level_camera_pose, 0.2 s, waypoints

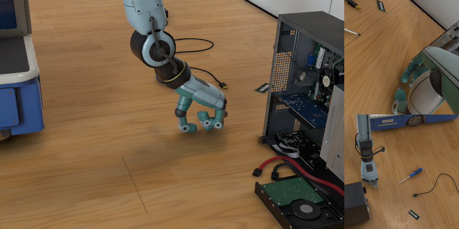R 82 571 978, 0 100 0, 96 0 28, 8, tips 21 37 128, 21 74 130, 7 51 88, -11 48 79, -25 47 71. Camera 573, 1 47 88, 100 -3 0
R520643495500600500596500528008t500500500i500500500m500500500r500500500l500500500

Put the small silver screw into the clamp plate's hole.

R521643495500600499596500528005t500503500i500496500m500500499l501500499
